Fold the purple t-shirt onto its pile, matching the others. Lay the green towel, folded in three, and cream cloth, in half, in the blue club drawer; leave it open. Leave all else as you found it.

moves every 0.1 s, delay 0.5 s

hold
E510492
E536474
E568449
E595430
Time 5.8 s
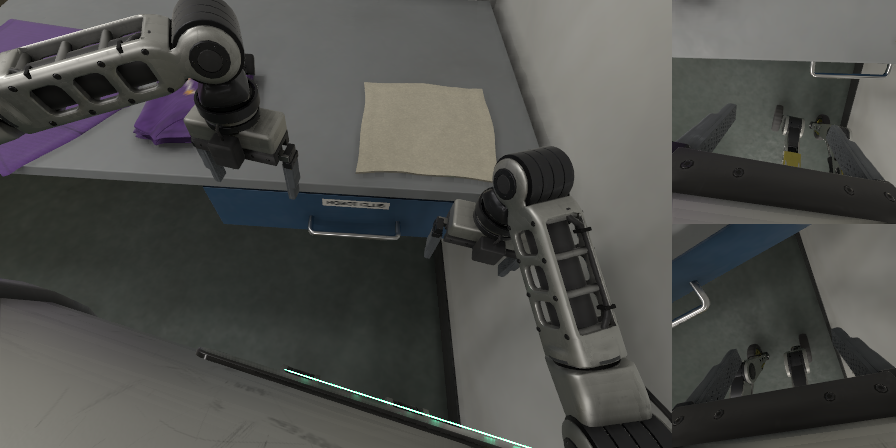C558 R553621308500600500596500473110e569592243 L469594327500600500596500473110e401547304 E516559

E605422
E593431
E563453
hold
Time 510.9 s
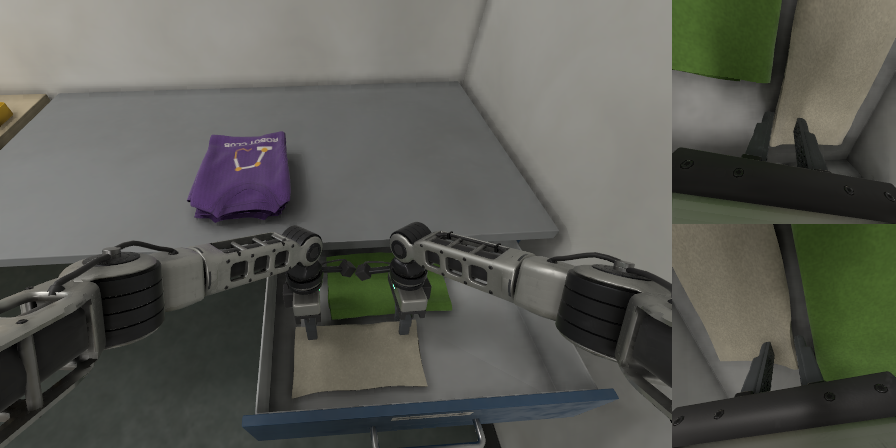C548 R534662323502596473492527596026e571574288 L487662320506595471508470405026e441572291 E500549

R499491501503500500500 L500491501503500500500
R501491501503500500508 L499491500504500501508
R504488499504500501500 L499488497505500501500e486491503
R506484496506500501508 L499484494506500500508
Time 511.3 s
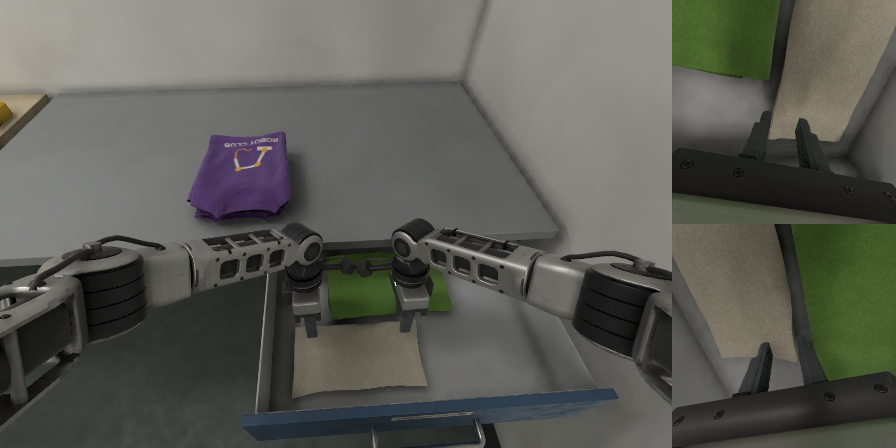C548 R534659324502597476491524597030e575573288 L487659321505597475508475404030e437571292 E500549

R507483495507500501500 L498483492506500500500
R507483494506500501509 L497483491506500501509
R508483495506500500500 L497483491506500501500
R508483495506500500508 L498483492506500500508
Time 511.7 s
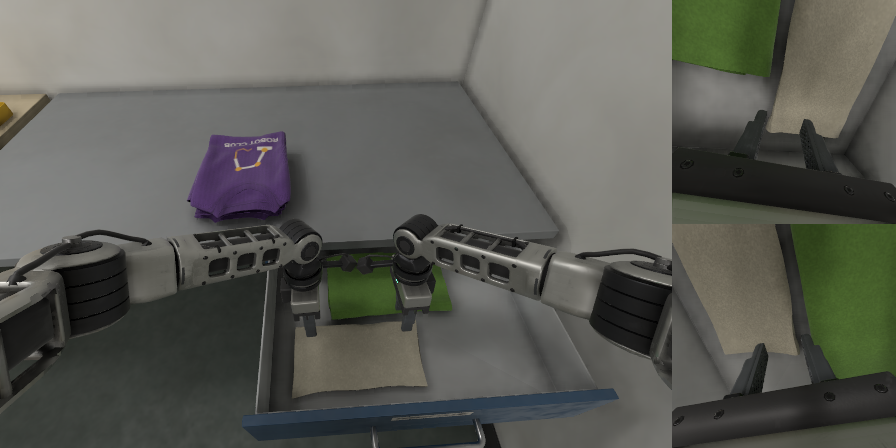C548 R534655324502598480491520598041e579571288 L487655321505598480508480402041e433569292 E500549

R508483495506500501500 L498483492506500500500
R507484495506500501500e518489494 L498484492506500501500
R504491497 L499490495
R502497499501500500500 L500497499501500500500
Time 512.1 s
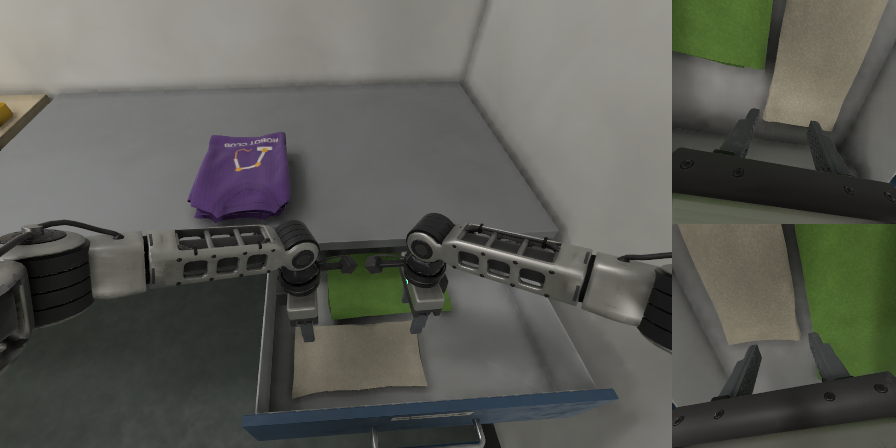C548 R538647322501600491491509599058e591567284 L486647317504600491509490401058e423565293 E500549

hold
L500500500
R501500501500500500505 L499499499500500500505
R508498505501500501500 L494492500501500500500
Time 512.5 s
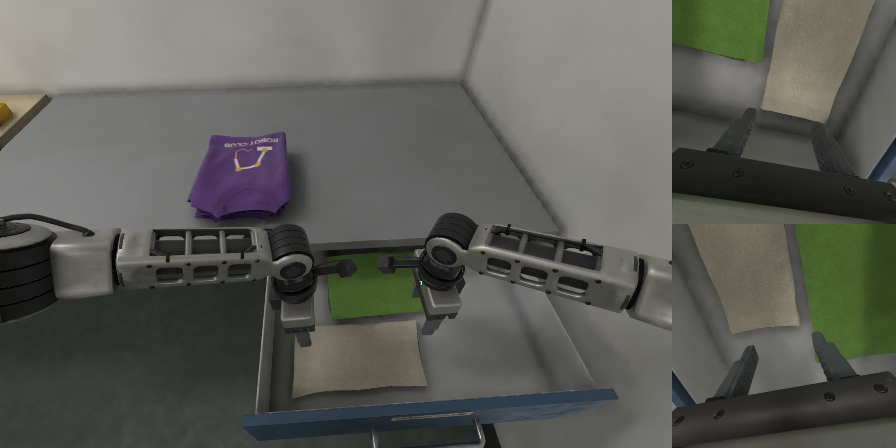C548 R541640320500600500491500600066e598564281 L485640314503600500509500400066e418562293 E500549

R515495510502500503511 L490485500502500499506
R519493512502500504500 L488482500503500499500
R520493512502500503505 L487482500503500499505
R520493512502500503500 L487482501502500499500
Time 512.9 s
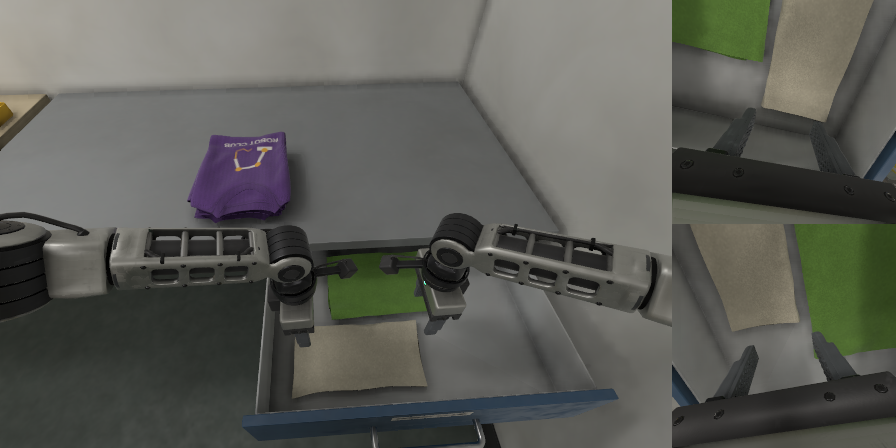C548 R541640320500600500491500600066e598564281 L485640314503600500509500400066e418562292 E500549

R520493512502500503506 L487482500502500499506
R520493512503500503500 L487482499503500499500
R520493512503500503505 L487482500503500499505
R519493512502500504500 L488482500502500499500e485486496
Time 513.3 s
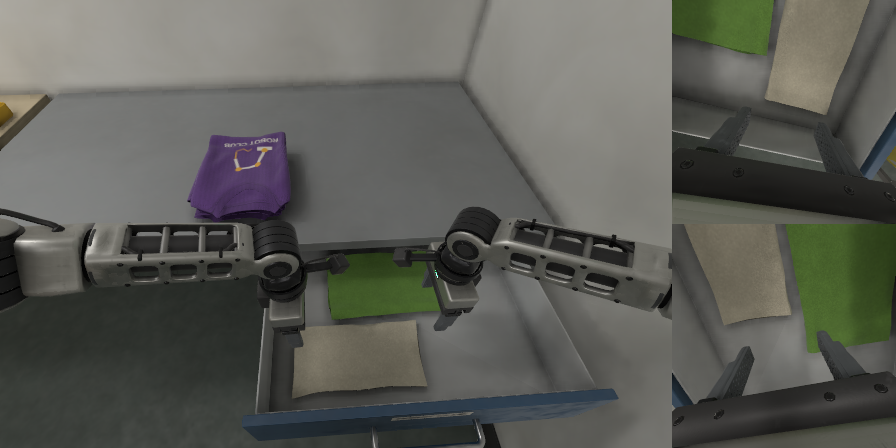C548 R548638324496600503491497600082e604560278 L481633314504600504509503400083e411558291 E500549

R518493511502500504500 L489483500502500499500
R512496507 L493489500
hold
hold
